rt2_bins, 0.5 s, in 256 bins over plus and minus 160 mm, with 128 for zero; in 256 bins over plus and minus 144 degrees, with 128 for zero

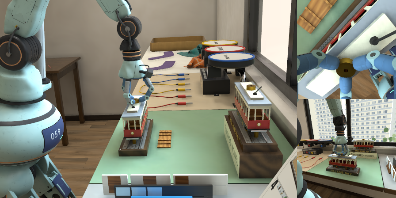R 363 33 135, 0 -1 -100, -94 -35 0, 21, tips 0 -19 132, 16 9 132, -16 8 132. Base. Camera 654 -997 478, -22 93 -30, 98 21 -6

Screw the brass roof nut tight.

0 128 128 128 128 128 164 191 128 122 129 137 133 130 121 134 130 128 128 128
